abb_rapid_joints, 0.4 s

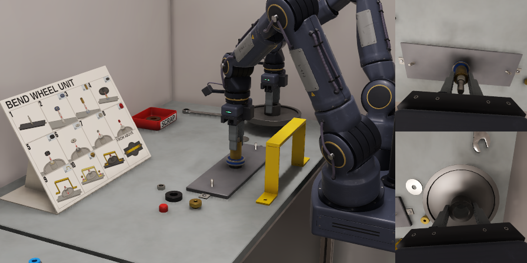R joints 4 20 -4 103 -22 57 4, 435 -302 937, 0 0 -100, 0 -100 0, 54. L joints -24 27 1 109 -23 55 40, 399 82 941, 0 1 -100, 0 -100 -1, 31. Torso joints 487. Base. Camera -227 1544 1527, 43 -84 -33, -89 -45 -1
T_ROB_R: MoveAbsJ [4.3,19.8,-4.5,102.8,-22.2,56.5,3.9], vmax, fine, tool0;
T_ROB_R: g_MoveTo 53.8;
T_ROB_L: MoveAbsJ [-24.4,27.0,0.6,108.8,-23.0,55.3,40.2], vmax, fine, tool0;
T_ROB_L: g_MoveTo 31.4;
Set_torso [487.2];
Set_base [0.0,0.0,0.0];

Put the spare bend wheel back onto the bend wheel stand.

T_ROB_R: MoveAbsJ [-6.7,16.0,-0.2,102.2,-21.9,65.8,16.3], vmax, fine, tool0;
T_ROB_R: g_MoveTo 45.0;
T_ROB_L: MoveAbsJ [-25.5,22.7,1.7,104.6,-21.0,63.8,38.5], vmax, fine, tool0;
T_ROB_L: g_MoveTo 54.4;
Set_base [-0.1,0.1,0.0];
